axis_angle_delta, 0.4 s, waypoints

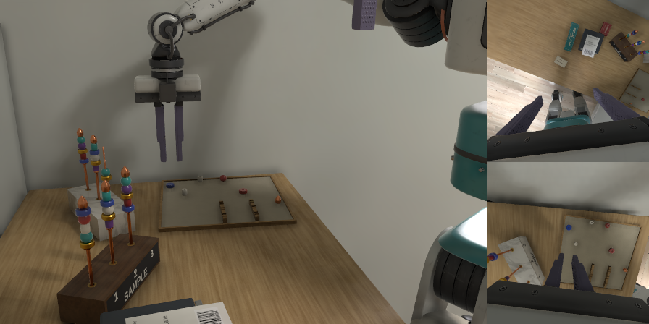R 252 -659 109, 0 0 -100, -83 55 0, 21. L 369 -51 403, 0 0 -100, 0 -100 0, 128. Base. Camera 770 158 416, -63 -71 -32, -75 66 0

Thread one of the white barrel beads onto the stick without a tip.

right position: -3.4 -0.7 -6.2; rotation: -0.26 0.11 -0.96 0.4
left position: 0.0 0.0 0.0; rotation: 0.50 -0.87 0.05 0.1
base: 0.0 0.0 0.0
